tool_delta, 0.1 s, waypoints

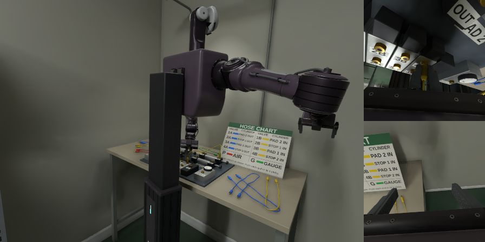R 627 169 829, 45 70 55, 78 0 -63, 110. L 53 419 1088, -10 80 -59, 99 0 -16, 12. Base. Camera 1339, 1 16 99, 100 -4 0

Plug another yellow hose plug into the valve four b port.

R500500500 L500500500500501499512 B500500500
